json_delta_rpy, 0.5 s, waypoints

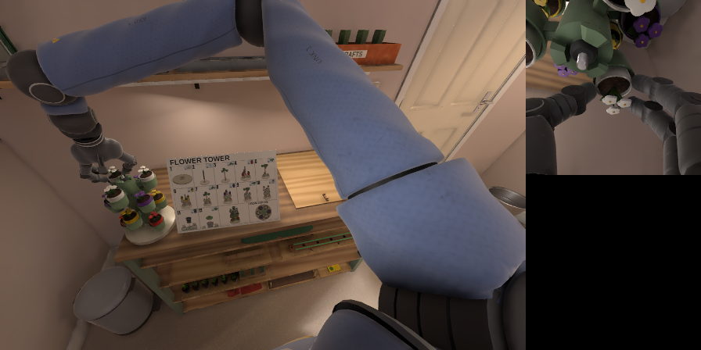R 799 223 256, 45 16 -88, -13 99 11, 38, tips 0 -32 177, 15 31 178, -15 27 178. Base. Head -25 39. Camera 134 -38 648, 70 -33 -63, -42 -91 0

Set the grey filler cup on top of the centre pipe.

{"arm": {"position": {"x": 0.2, "y": -0.5, "z": -0.5}, "grip": 0.33, "thumb": {"thumb_x": 0.0, "thumb_y": -6.0, "thumb_z": 0.0}, "index": {"index_x": 0.0, "index_y": 5.6, "index_z": 0.0}, "middle": {"middle_x": 0.0, "middle_y": 9.5, "middle_z": 0.0}}, "head": {"pan": 0.1, "tilt": 0.0}}
